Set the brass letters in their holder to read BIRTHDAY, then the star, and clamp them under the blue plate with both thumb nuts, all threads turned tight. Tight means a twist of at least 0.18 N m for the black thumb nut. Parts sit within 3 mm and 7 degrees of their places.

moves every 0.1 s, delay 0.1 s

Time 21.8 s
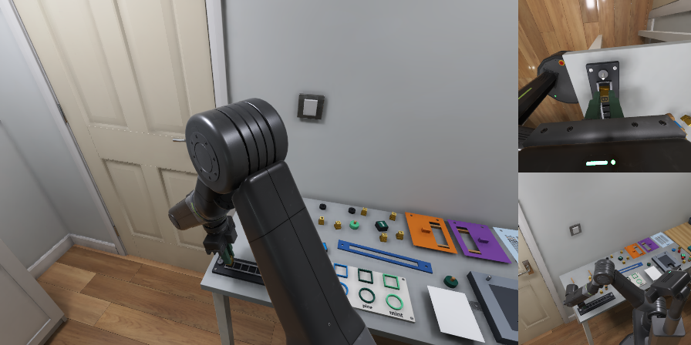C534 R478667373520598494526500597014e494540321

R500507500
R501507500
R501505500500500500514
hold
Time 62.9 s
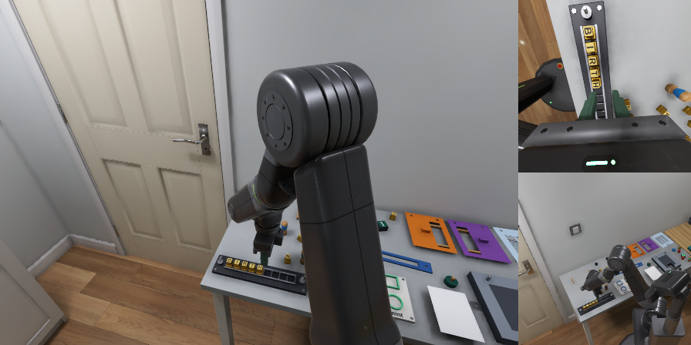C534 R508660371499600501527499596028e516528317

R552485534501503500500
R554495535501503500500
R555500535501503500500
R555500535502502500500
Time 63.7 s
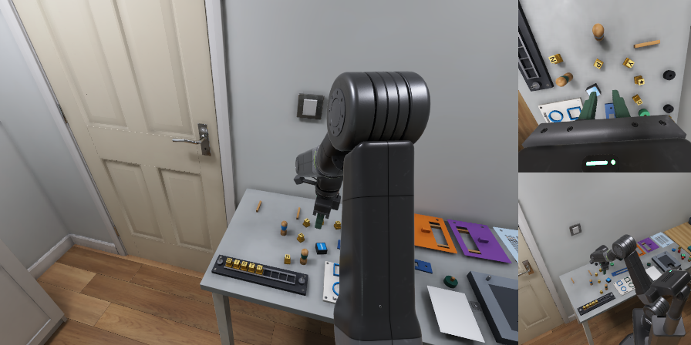C534 R553655400498600504535496594028e538532330

R555499535
R554499535501502500500
R554500534502503500500
R554500534502503500500
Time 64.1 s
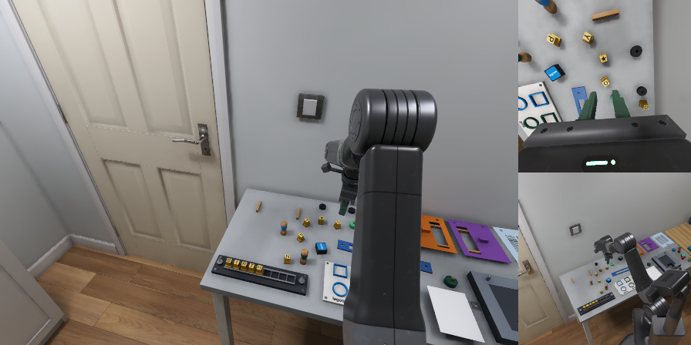C535 R576655416498600506538495592028e550541340

R552502533502503500500
R548507531502503500500
R539517524
R528526516501501500500
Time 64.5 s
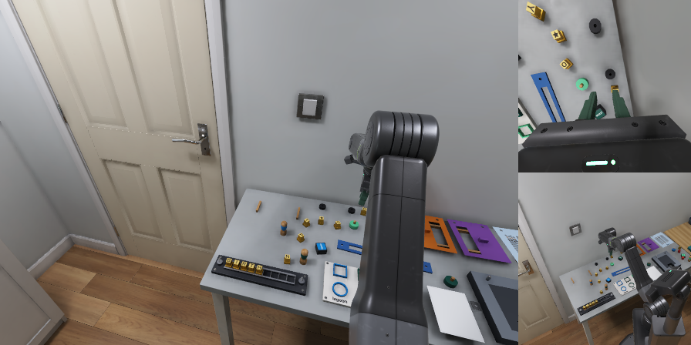C535 R598657430497600508542494590028e562554350

R514523508501501500500
R505514502
R500505500
R500501499
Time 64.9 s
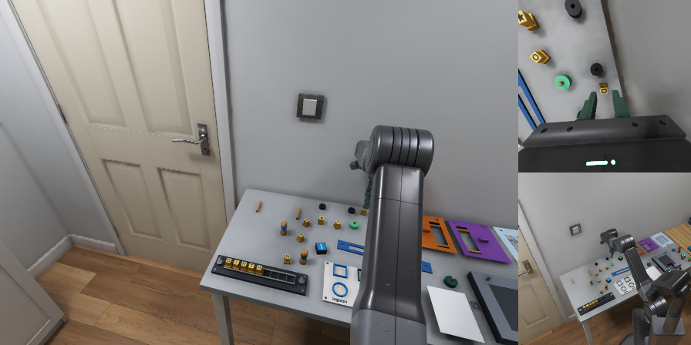C535 R603666433497600509543493590028e567563355

hold
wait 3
R499498498
hold
hold
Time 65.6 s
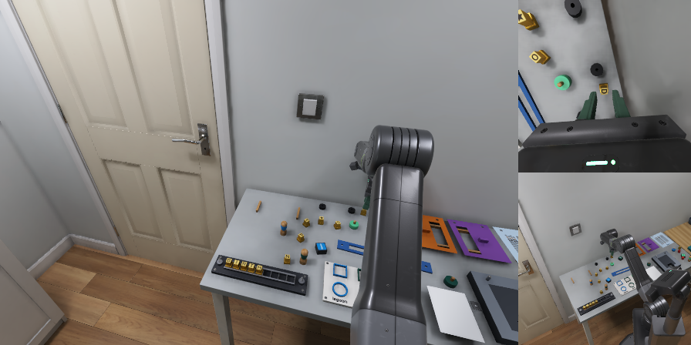C535 R603666433497600509543493590028e567563355

hold
R500503499
R500508500500500499500
R500513500
R500515499
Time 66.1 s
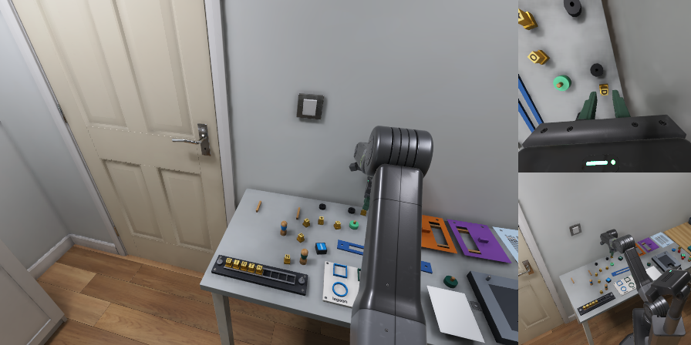C535 R603668433498600509543493590028e567564356

R501514499500501500500
R500510499500501500472
R500505499
hold
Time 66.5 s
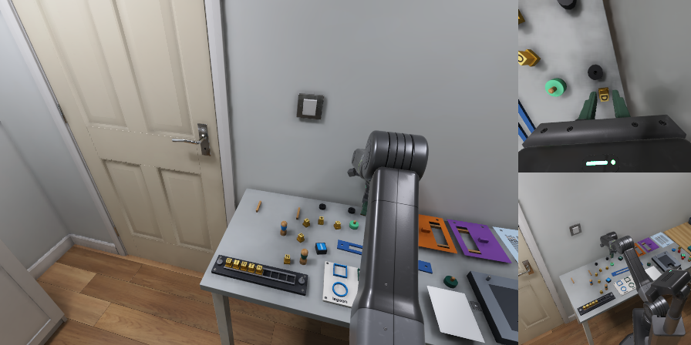C535 R603674433498600508544493590028e567567357

hold
R500498499
R500495499
R500488498
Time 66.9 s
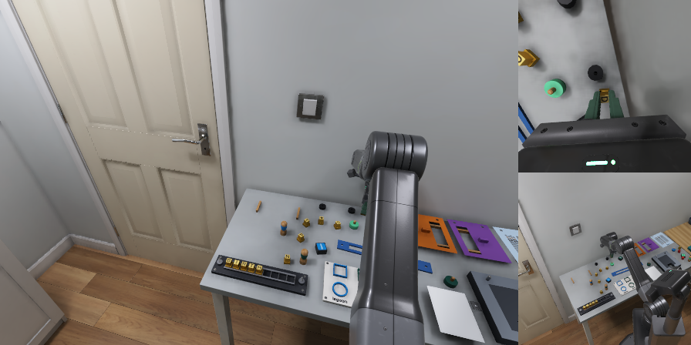C535 R603674433498600508544493590014e567568358

R500475498
R498463497
R491457493500499500500
R483458487
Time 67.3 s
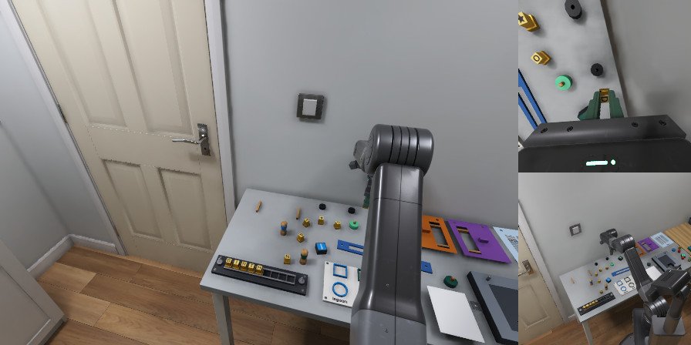C535 R602663432498600509544493590014e566562355

R471469478499498500500
R460482470499497500500
R452492465499497501500
R449496463499497501500
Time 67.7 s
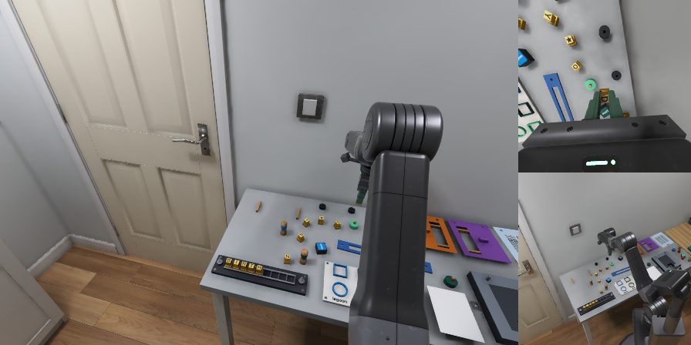C535 R589652423498600508541493591014e559548346

R448499462498497501500
R448499462
R448499462499498500500
R448499462499497501500
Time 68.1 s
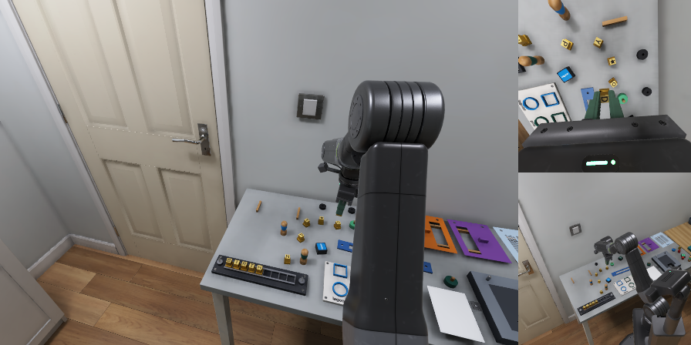C534 R569651409497600506538495592014e548537335

R448499461498497501500
R449499462498497501500
R448499462499497501500
R448499462499497501500
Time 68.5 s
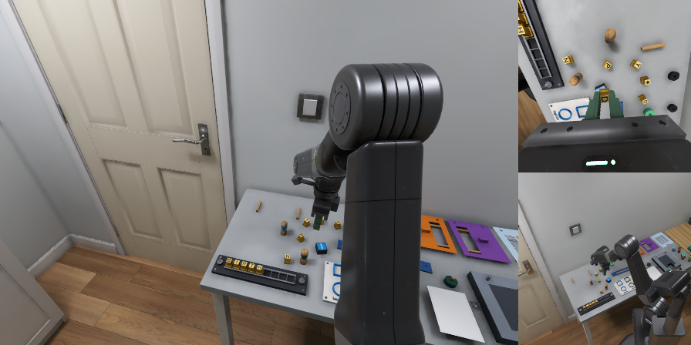C534 R544651392497600504533497594014e537529325

R448499462499497501500
R449501463499497501500
R451509464499497501500
R454519466499498501500
